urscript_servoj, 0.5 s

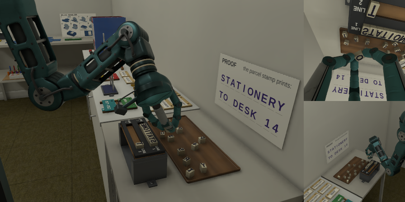R joints 18 6 124 -34 -104 -97, 439 -165 876, 43 -2 -90, 29 95 12, 14, tips 0 -9 152, 25 14 154, -8 5 152. Torso joints 654. Base. Camera 236 -663 1173, 27 88 -39, 96 -29 0
servoj([0.3216, 0.1064, 2.1563, -0.5970, -1.8069, -1.6896])
rq_move(231)
set_thumb([0.000, -0.009, 0.152])
set_index([0.025, 0.014, 0.154])
set_middle([-0.008, 0.005, 0.152])
set_torso([0.654])
set_base([0.000, 0.000, 0.0000])

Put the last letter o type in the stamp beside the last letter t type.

servoj([0.3076, -0.1166, 2.3443, -0.4464, -1.5184, -2.4244])
rq_move(255)
set_thumb([0.000, -0.007, 0.152])
set_index([0.018, 0.011, 0.151])
set_middle([-0.005, 0.003, 0.151])
set_base([0.000, 0.000, -0.0002])
